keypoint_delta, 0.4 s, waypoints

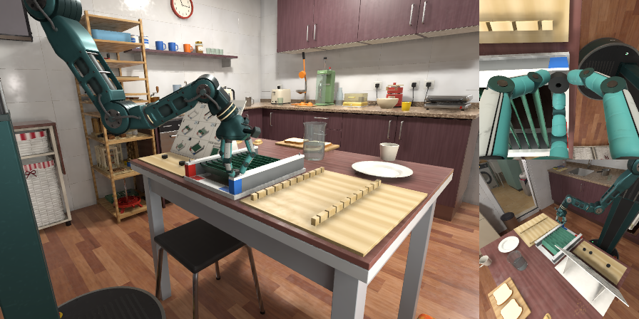R -21 233 748, 0 100 0, -98 0 -19, 26, tips 0 -22 152, 18 10 152, -18 10 153. Base. Camera 322, -1 26 97, 100 2 0

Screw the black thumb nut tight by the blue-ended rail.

R500500500480501533521500464t500498500i500500500m499501499 B500500500
